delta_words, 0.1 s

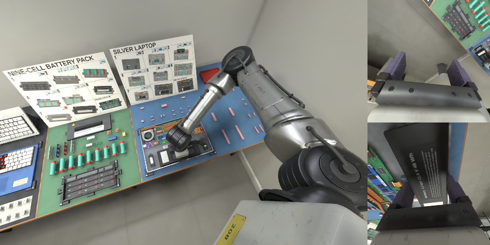R -18 658 193, 0 100 -1, 31 -1 -95, 74. L -531 277 -128, 0 100 0, 67 0 74, 94. Base. Head -48 62. Camera 694, 0 88 47, 100 0 0

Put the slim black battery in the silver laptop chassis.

R left 1 down 3 tipaway 0 close 7 L right 0 B500500500 E500500
